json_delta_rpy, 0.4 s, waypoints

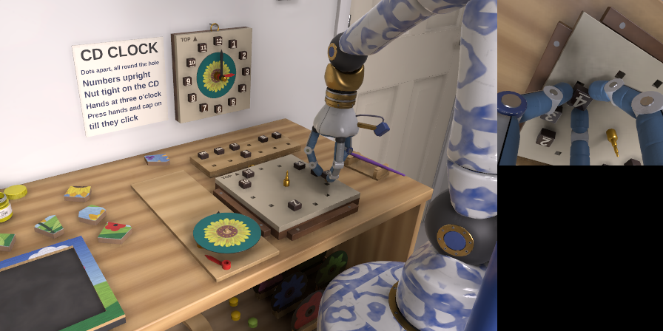R 384 -58 61, 0 5 -100, -1 100 5, 19, tips 0 -17 146, 16 9 147, -16 9 147. Base. Camera -166 559 489, 71 -53 -46, -58 -81 3

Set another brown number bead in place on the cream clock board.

{"arm": {"position": {"x": 0.0, "y": -0.2, "z": -10.7}, "grip": 0.03, "thumb": {"thumb_x": 0.0, "thumb_y": 2.1, "thumb_z": -0.5}, "index": {"index_x": -6.9, "index_y": -2.3, "index_z": -2.8}, "middle": {"middle_x": 6.1, "middle_y": -2.7, "middle_z": -2.7}}, "base": {"forward": 0.0, "left": 0.1, "turn_left": 0.0}}
